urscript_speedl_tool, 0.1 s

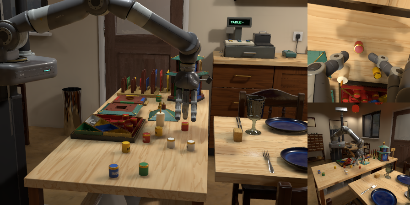R 138 433 1511, -2 100 1, -7 1 -100, 45, tips 0 -35 175, 30 121 160, 0 33 178, -30 125 157. Base. Camera 515, 0 25 97, 100 -2 0

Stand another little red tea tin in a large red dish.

speedl(in_tool([-0.001, -0.001, 0.014, 0.00, 0.00, 0.00]), a=5)
rq_move(179)
set_thumb([0.000, 0.000, 0.000])
set_index([0.000, 0.000, 0.000])
set_middle([0.000, 0.000, 0.000])
set_ring([0.000, 0.000, 0.000])
set_base([0.000, 0.000, 0.00])
